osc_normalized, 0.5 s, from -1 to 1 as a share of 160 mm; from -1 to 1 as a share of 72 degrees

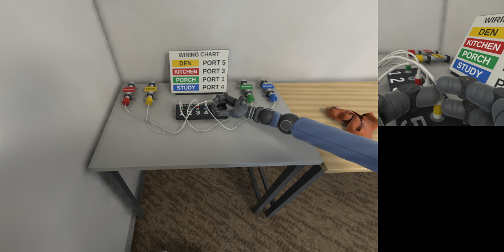R 821 -85 69, 42 91 -7, 91 -42 4, 0, tips 0 -13 159, 15 4 160, -15 11 160. Camera 133 -2 621, 68 4 -73, 6 -100 0

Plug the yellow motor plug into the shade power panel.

[0.005, 0.000, -0.009, 0.000, 0.000, 0.000, 1.00, 0.000, 0.013, -0.006, 0.000, -0.015, -0.008, 0.000, -0.013, -0.010]
